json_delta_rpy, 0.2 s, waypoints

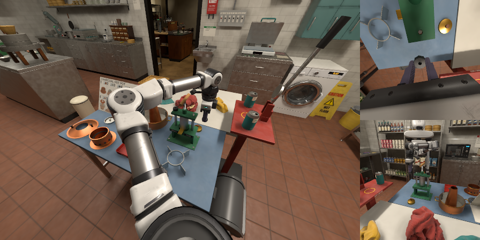R 773 -65 253, 1 -1 -100, 98 -22 1, 27. Base. Head 7 41. Camera 254 10 676, 75 9 -66, 12 -99 0

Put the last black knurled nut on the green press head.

{"arm": {"position": {"x": 18.4, "y": 38.5, "z": 40.0}, "rotation": {"roll": 0.0, "pitch": 0.0, "yaw": 21.5}, "grip": 0.14}}
